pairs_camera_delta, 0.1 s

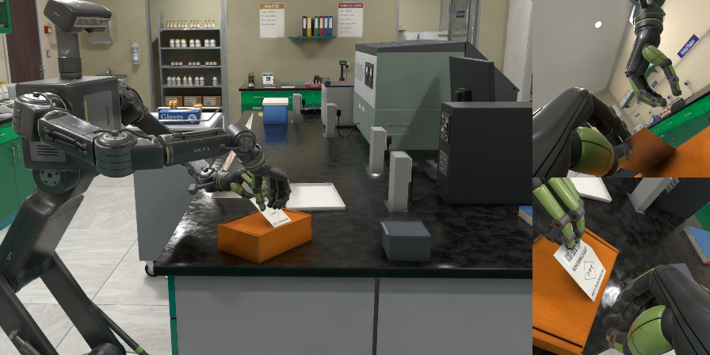R 3 72 1500, 1 97 26, 72 -19 66, 17, tips 15 31 124, 21 62 125, 4 63 125, -13 63 121, -27 66 109. L -24 56 1632, 65 62 -43, -32 74 59, 0, tips 14 -41 123, 20 -53 124, 4 -52 124, -12 -48 121, -28 -51 109. Base. Camera 600, -1 -97 -25

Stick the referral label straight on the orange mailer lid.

R: position x=+9 y=+1 z=+26 rotation rx=-0.1 ry=+0.0 rz=-0.1 grip=+1 thumb thumb_x=+0 thumb_y=-1 thumb_z=+0 index index_x=+0 index_y=+0 index_z=+0 middle middle_x=+0 middle_y=+0 middle_z=+0 ring ring_x=+0 ring_y=+0 ring_z=+0 little little_x=+0 little_y=+0 little_z=+0 | L: position x=-5 y=+9 z=+8 thumb thumb_x=+0 thumb_y=-7 thumb_z=-2 index index_x=+1 index_y=+5 index_z=-1 middle middle_x=+0 middle_y=+4 middle_z=-2 ring ring_x=+0 ring_y=+0 ring_z=+0 | base forward=+0 left=+0 turn_left=+0.0
